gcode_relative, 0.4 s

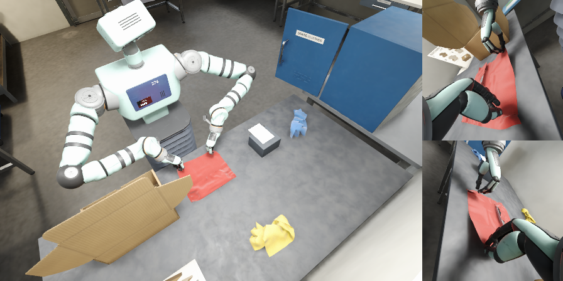R 325 -47 43, 0 0 -100, 71 70 0, 0, tips 13 36 103, 18 47 104, 3 48 104. L 335 143 39, 1 -1 -100, -59 80 -2, 3, tips 12 -32 104, 18 -47 105, 3 -47 106. Base. Camera 884 -138 925, -54 28 -79, 54 84 -7

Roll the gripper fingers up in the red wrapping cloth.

T2 G91 G1 X-4.1 Y1.6 Z-2.8 A0.5 B0.1 C-11.7 S16.2
T2 M100 (thumb) -0.1 4.9 0.0
T2 M100 (index) 0.0 -4.9 -0.1
T2 M100 (middle) 0.0 -6.3 0.4
